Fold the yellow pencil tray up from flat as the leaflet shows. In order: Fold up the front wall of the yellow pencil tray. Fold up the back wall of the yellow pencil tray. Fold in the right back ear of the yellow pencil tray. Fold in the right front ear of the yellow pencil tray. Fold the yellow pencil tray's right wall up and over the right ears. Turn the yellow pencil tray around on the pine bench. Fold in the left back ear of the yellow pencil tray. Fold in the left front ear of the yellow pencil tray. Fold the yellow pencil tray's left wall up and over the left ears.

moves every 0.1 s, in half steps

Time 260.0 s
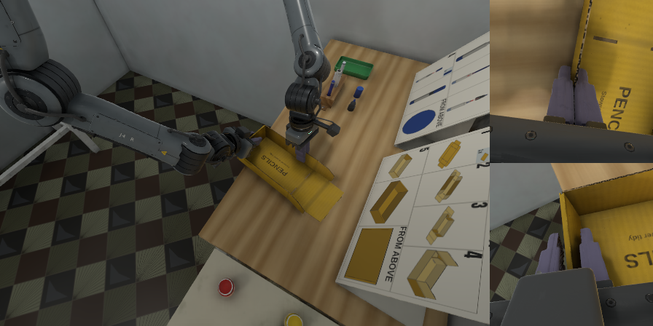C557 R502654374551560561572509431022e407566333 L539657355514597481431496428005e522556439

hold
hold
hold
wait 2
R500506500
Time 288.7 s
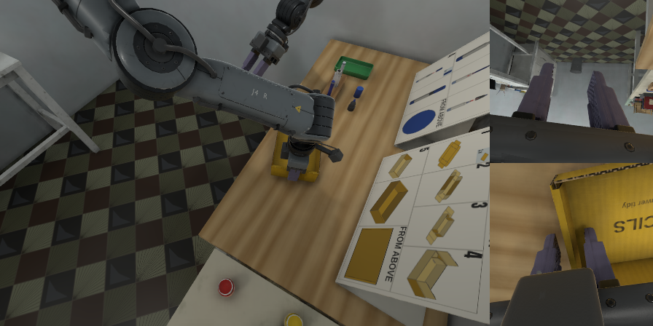C557 R529652339500600500522500597030e466546321 L495621409439567458557500418040e518550504

R498416498502500492500 L500500500
R492426498503500478500
R476440497505500470500
R458448495505500466500
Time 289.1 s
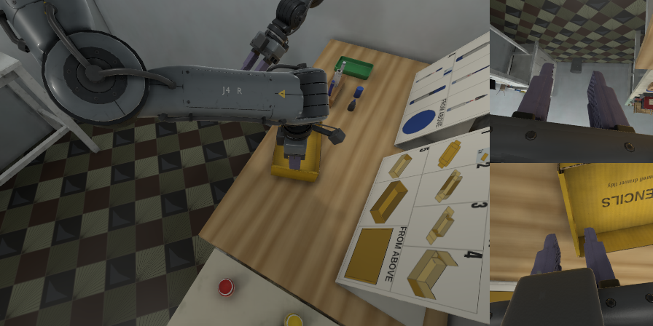C557 R527635339515599502522495597030e452544306 L495621409439567458557500418040e518550504

R444458492507500464500
R432470492507500464500
R442480494505500472500
R472490499
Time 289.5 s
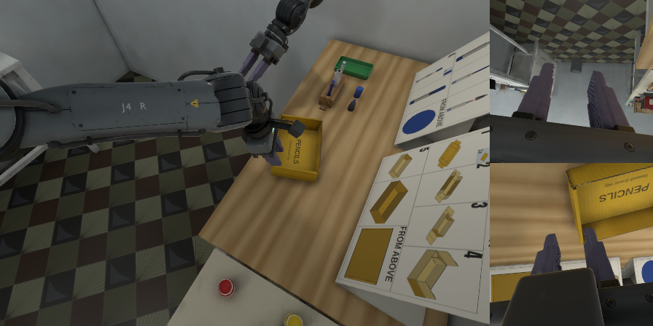C557 R514627337539592505520487597030e425541293 L495621408439567458557500418040e518550504

hold
hold
R498502500
hold
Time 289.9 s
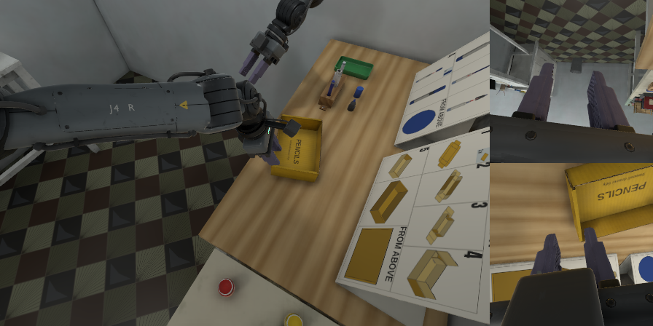C557 R514627337540592506519486597030e424540292 L495621409439567458557500418040e518550504

hold
hold
hold
hold
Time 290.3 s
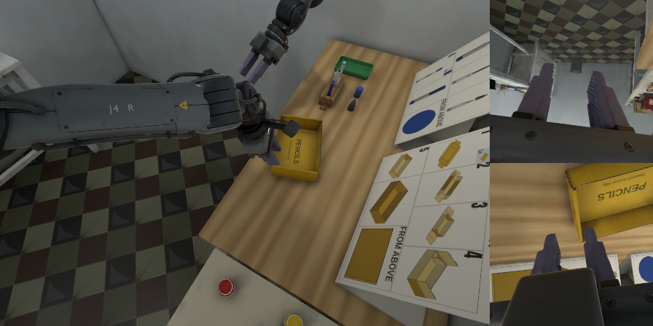C557 R514627337540592506519486597030e424540292 L495621409439567458557500418040e518550504

hold
hold
hold
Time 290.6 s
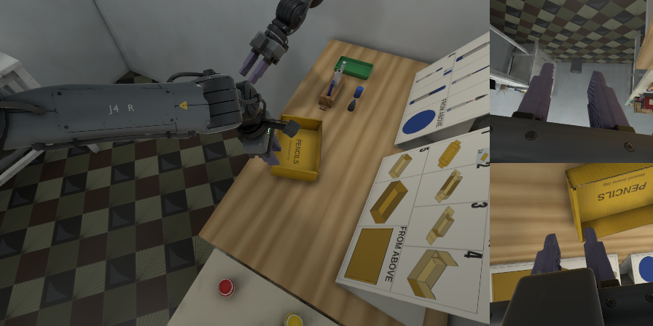C557 R514627337540592506519486597030e424540292 L495621409439567458557500418040e518550504

hold
hold
hold
hold
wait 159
done
